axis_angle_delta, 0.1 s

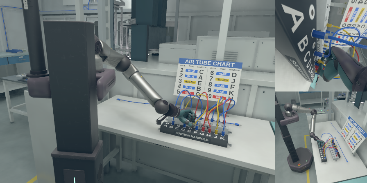R 260 -531 62, -29 -80 -52, 94 -34 0, 1, tips 18 36 106, 19 57 108, 6 45 62, -10 43 56, -22 42 51. Base. Camera -752 -289 554, 95 8 -29, 9 -100 2

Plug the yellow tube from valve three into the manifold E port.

position: 0.1 0.2 -0.4; rotation: -0.52 0.75 0.40 0.1; gripper: 0.0; thumb: 0.3 2.3 -1.5; index: 0.5 -2.3 -1.6; middle: 0.0 0.0 0.0; ring: 0.0 0.0 0.0; little: 0.0 0.0 0.0
base: 0.0 0.0 0.0
